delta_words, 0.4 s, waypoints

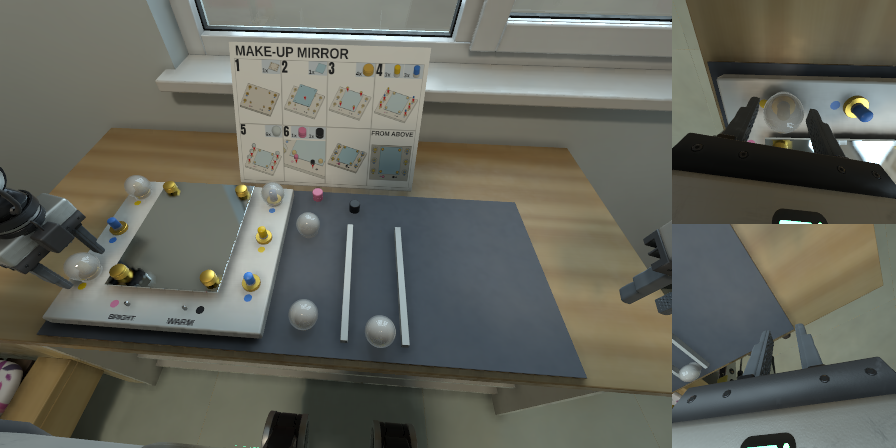R 404 353 155, 0 100 0, 93 0 -37, 30. L -451 446 259, 0 100 0, 28 0 96, 62. Base. Head 5 52. Camera 509, 0 79 62, 100 0 0

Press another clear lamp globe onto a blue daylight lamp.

R down 1 tipaway 0 L up 14 tipaway 0 B500500500 E499499
